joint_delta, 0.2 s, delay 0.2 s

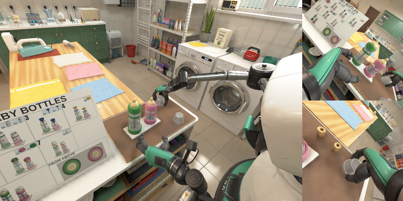R joints 113 75 -117 106 64 -46 44, 550 -353 889, 1 1 -100, 100 -2 1, 53, tips 15 12 124, 23 80 125, 6 79 125, -10 40 66, -22 39 59. L joints 36 25 -79 136 -37 -90 144, 389 -65 960, 62 -71 -34, -75 -66 0, 70, tips 15 -5 125, 24 -90 126, 6 -90 126, -10 -41 66, -22 -39 60. Torso joints 230. Base. Camera 198 234 1420, 46 -64 -61, -78 -62 6

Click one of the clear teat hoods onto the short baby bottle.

R569508484511544459472483t502525496i500486498m500488497r500500495l501501496 L501500500501500499499499t500501500i500500500m500500500r500500500l500500500 B500500500
